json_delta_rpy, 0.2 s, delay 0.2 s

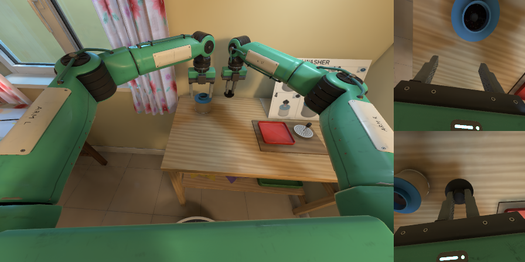R 758 -202 121, 0 0 -100, 1 -100 0, 20. L 680 -41 151, -1 0 -100, 0 -100 0, 78. Camera 135 -4 507, 66 -2 -75, -3 -100 0

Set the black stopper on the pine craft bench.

{"right": {"position": {"x": 0.0, "y": -6.1, "z": -24.3}, "grip": 0.00}, "left": {"position": {"x": 24.4, "y": -6.7, "z": -7.3}}}
